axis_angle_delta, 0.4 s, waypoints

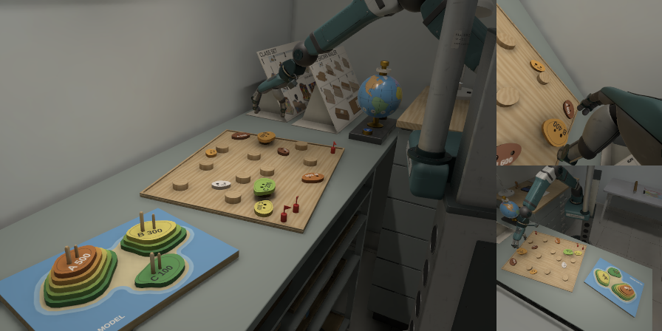R 350 622 130, 22 -2 -98, 16 99 1, 76, tips 16 1 124, 21 92 125, 4 92 125. Base. Camera -991 314 541, 88 25 -40, 28 -96 3

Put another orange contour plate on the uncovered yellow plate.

position: 0.0 0.1 0.0; rotation: 0.81 0.37 0.46 0.1; gripper: 7.6; thumb: 0.0 -0.1 0.0; index: 0.0 0.0 0.0; middle: 0.0 0.0 0.0
base: 4.1 0.0 1.2
